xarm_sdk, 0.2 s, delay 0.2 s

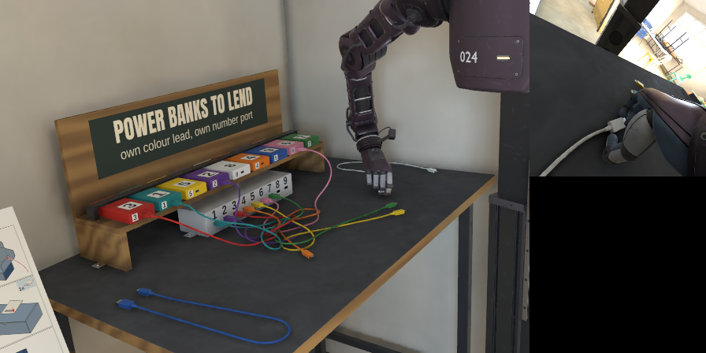R -93 -482 839, 0 0 -100, 36 93 1, 20, tips 14 17 91, 14 62 92, 6 37 62, -8 34 53, -18 33 50. Base. Camera 836 576 1322, -47 -84 -29, -86 51 -9
arm.set_servo_cartesian([-92.5, -481.7, 838.7, 179.7, 0.1, 159.0])
arm.set_gripper_position(211)
arm.move_thumb(13.6, 16.6, 90.9)
arm.move_index(13.6, 62.0, 91.5)
arm.move_middle(5.6, 36.6, 62.1)
arm.move_ring(-8.1, 34.0, 53.5)
arm.move_little(-18.2, 32.9, 49.5)
base.move(0.0, 0.0, 0.0)

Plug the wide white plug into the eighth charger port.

arm.set_servo_cartesian([-88.2, -482.8, 858.2, 179.7, 0.1, 159.0])
arm.set_gripper_position(216)
arm.move_thumb(13.7, 16.7, 90.9)
arm.move_index(13.5, 61.8, 91.5)
arm.move_middle(5.6, 36.6, 62.3)
arm.move_ring(-8.1, 34.0, 55.0)
arm.move_little(-18.1, 32.8, 50.2)
